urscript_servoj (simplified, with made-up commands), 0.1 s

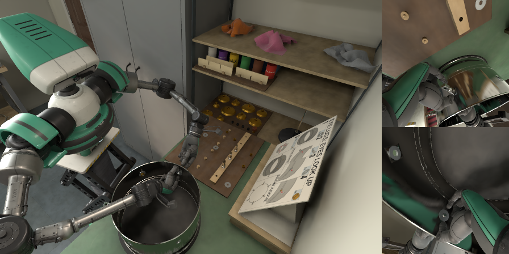R joints 83 58 -98 112 117 -32 132, 455 -21 114, 18 98 0, 1 0 -100, 22, tips 16 21 107, 17 72 107, 6 43 71, -10 40 64, -21 39 58. L joints 58 44 -60 94 109 -68 118, 464 15 116, -14 -99 -5, 0 -5 100, 17, tips 15 -25 124, 15 -69 125, 7 -43 72, -10 -41 62, -21 -38 57. Torso joints 344. Base. Camera 664 -485 833, -24 70 -68, 95 32 0
right: servoj([1.4496, 1.0169, -1.7073, 1.9528, 2.0352, -0.5664, 2.3032])
right: rq_move(197)
right: set_thumb([0.016, 0.021, 0.107])
right: set_index([0.017, 0.072, 0.107])
right: set_middle([0.006, 0.043, 0.071])
right: set_ring([-0.010, 0.040, 0.064])
right: set_little([-0.021, 0.039, 0.058])
left: servoj([1.0036, 0.7719, -1.0496, 1.6475, 1.9073, -1.1902, 2.0606])
left: rq_move(211)
left: set_thumb([0.015, -0.025, 0.124])
left: set_index([0.015, -0.069, 0.125])
left: set_middle([0.007, -0.043, 0.072])
left: set_ring([-0.010, -0.041, 0.062])
left: set_little([-0.021, -0.038, 0.057])
set_torso([0.344])
set_base([0.000, 0.000, 0.0000])

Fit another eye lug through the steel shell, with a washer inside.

right: servoj([1.4510, 1.0132, -1.7083, 1.9522, 2.0333, -0.5652, 2.3065])
right: rq_move(219)
right: set_thumb([0.017, 0.027, 0.106])
right: set_index([0.018, 0.067, 0.106])
right: set_middle([0.006, 0.044, 0.069])
right: set_ring([-0.010, 0.041, 0.062])
right: set_little([-0.020, 0.039, 0.056])
left: servoj([1.0031, 0.7726, -1.0492, 1.6472, 1.9080, -1.1905, 2.0595])
left: rq_move(210)
left: set_index([0.015, -0.070, 0.125])
left: set_middle([0.007, -0.043, 0.073])
left: set_ring([-0.010, -0.041, 0.064])
left: set_little([-0.021, -0.039, 0.058])
set_base([0.000, 0.000, 0.0004])
